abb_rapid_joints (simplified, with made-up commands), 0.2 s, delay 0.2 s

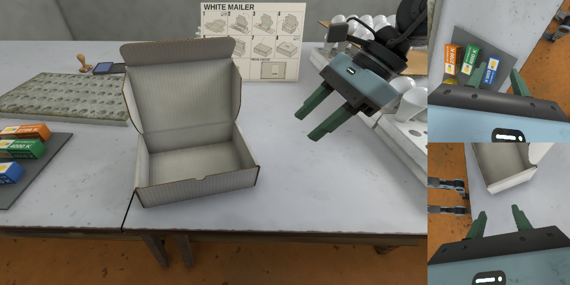R joints 145 42 -98 89 -52 77 -56, 560 -145 914, -9 49 -86, 98 18 0, 55. L joints 129 84 -71 100 -82 103 -56, 460 506 899, 10 -11 -99, -96 -29 -7, 52. Torso joints 247. Base. Head 6 44. Camera 243 9 1151, 72 8 -69, 10 -99 0
T_ROB_R: MoveAbsJ [144.9,41.6,-98.1,88.8,-52.1,76.5,-55.7], v10, fine, tool0;
T_ROB_R: g_MoveTo 55.4;
T_ROB_L: MoveAbsJ [128.6,84.0,-71.1,99.5,-81.9,103.0,-56.0], v10, fine, tool0;
T_ROB_L: g_MoveTo 52.4;
Set_torso [247.1];
Set_base [0.0,0.0,0.0];
Set_head [6.0,44.0];

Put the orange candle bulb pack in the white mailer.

T_ROB_L: MoveAbsJ [126.9,84.1,-69.3,85.0,-92.8,105.3,-71.4], v300, fine, tool0;
